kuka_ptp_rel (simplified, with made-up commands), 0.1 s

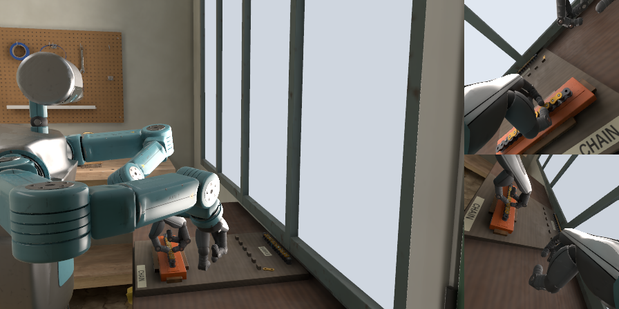R joints 107 72 -96 118 98 -52 -10, 469 -241 90, 0 0 -100, 58 82 0, 12, tips 18 28 106, 17 66 108, 6 43 74. L joints 108 2 -103 119 57 -94 120, 404 -45 51, 2 0 -100, -100 -1 -2, 0, tips 18 -34 106, 19 -54 108, 7 -44 65. Torso joints 235. Base. Camera 310 -1067 445, 24 96 -13, 97 -24 1

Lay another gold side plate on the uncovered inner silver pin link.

R: PTP_REL {A1 -0.24, A2 -1.19, A3 0.04, A4 -1.03, A5 -0.14, A6 0.20, A7 0.17}
L: PTP_REL {A1 -0.03, A2 0.03, A3 -0.05, A4 -0.03, A5 -0.05, A6 0.06, A7 -0.02}
L: GRIP(0.4)
L: SET_thumb({thumb_x -0.2, thumb_y 1.8, thumb_z 0.7})
L: SET_index({index_x -0.6, index_y -2.2, index_z 1.2})
